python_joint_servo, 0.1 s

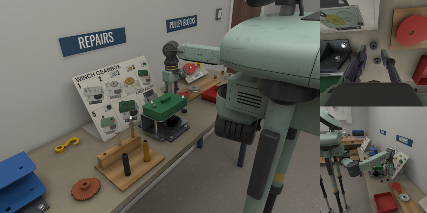R joints 80 102 -79 105 -76 97 -150, 656 -208 77, 0 0 -100, -6 -100 0, 39. Torso joints 571. Base. Camera 29 531 536, 62 -63 -47, -73 -68 -5
arm.servo_j([1.389, 1.772, -1.381, 1.824, -1.324, 1.702, -2.614])
arm.gripper.move(0.039)
torso.move(0.571)
base.move(0.000, 0.000, 0.000)

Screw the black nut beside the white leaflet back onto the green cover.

arm.servo_j([1.394, 1.747, -1.409, 1.845, -1.356, 1.674, -2.607])
